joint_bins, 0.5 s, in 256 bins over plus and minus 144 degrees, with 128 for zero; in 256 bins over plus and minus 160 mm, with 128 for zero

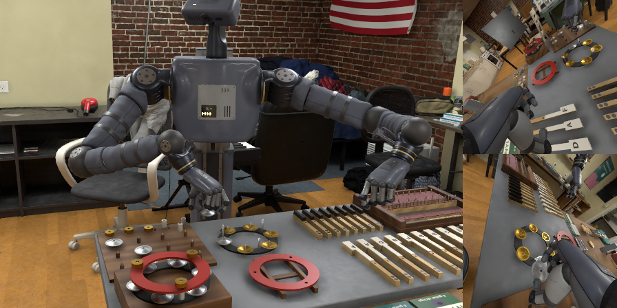R joints 40 34 -53 119 57 -73 -5, 434 -38 67, 3 -1 -100, 36 93 0, 22, tips 16 21 107, 17 72 108, 6 44 65, -10 42 58, -22 41 52. L joints 55 63 -46 79 102 -75 -53, 559 385 132, 0 0 -100, -50 87 0, 31, tips 16 -15 107, 16 -79 108, 6 -44 74, -9 -40 66, -21 -39 59. Torso joints 673. Base. Camera 1655 -99 584, -96 9 -27, 9 100 3

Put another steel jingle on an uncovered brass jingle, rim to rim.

125 122 122 126 117 130 131 20 128 128 128 128 128 128 128 128 128 128 128 128 128 128 128 128 128 128 128 128 128 128 81 128 128 128 128 128 128 128 128 128 128 128 128 128 128 128 128 128 128 128
